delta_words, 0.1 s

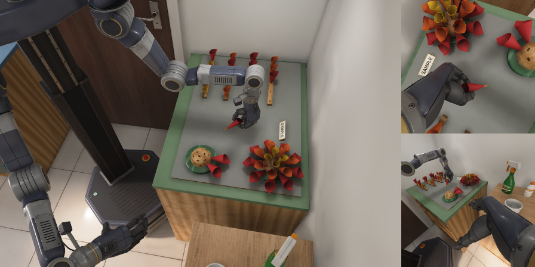R -274 892 290, -4 72 69, 98 -10 16, 96, tips 15 -12 123, 21 106 124, 4 106 125, -13 107 122, -28 104 102. L 107 991 729, -52 82 25, -59 -56 58, 9, tips 15 -30 124, 15 -64 125, 6 -45 63, -10 -43 56, -22 -42 51. Base. Camera 1066, -4 83 56, 100 5 0

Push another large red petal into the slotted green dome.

R right 0 tipaway 0 L left 13 down 5 near 35 tipaway 1 ccw 5 tipleft 8 close 9t501492498i501508498m500500500r500500500l500500500 B500500500
